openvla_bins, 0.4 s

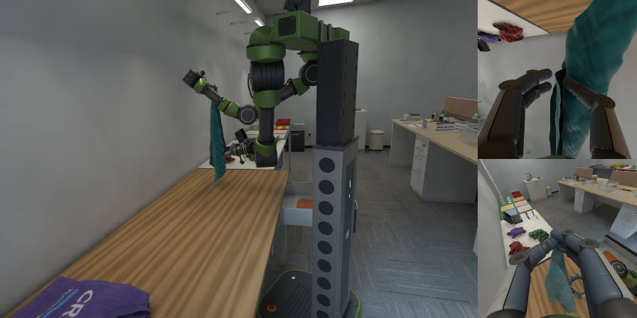R -143 -410 1591, 68 7 73, 72 14 -68, 0, tips 0 -5 145, 12 -2 146, -12 4 147. L -71 -37 1686, -60 11 79, -76 22 -60, 16, tips 0 17 145, 12 -17 146, -12 -16 146. Base. Camera 1411, -6 -96 -27

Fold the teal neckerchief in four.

128 128 128 128 128 128 0 128 128 128 128 128 128 128 128 128 125 129 128 128 128 128 9 128 124 128 128 132 128 128 132 128 128 128 128
